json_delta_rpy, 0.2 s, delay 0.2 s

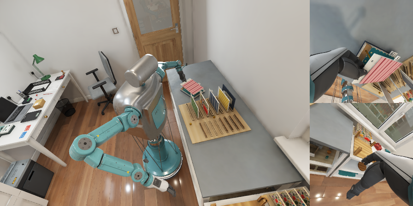R 323 -467 163, 0 0 -100, 100 0 0, 96, tips 15 -12 123, 21 106 124, 4 106 125. L 174 605 85, 60 -79 -11, 10 -6 99, 0, tips 16 -40 124, 22 -51 126, 7 -52 124. Base. Camera 549 -661 1076, -40 61 -68, 91 37 -20

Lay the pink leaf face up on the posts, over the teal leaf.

{"left": {"position": {"x": 0.1, "y": 1.0, "z": -3.7}, "rotation": {"roll": 0.4, "pitch": 0.2, "yaw": 0.3}}}
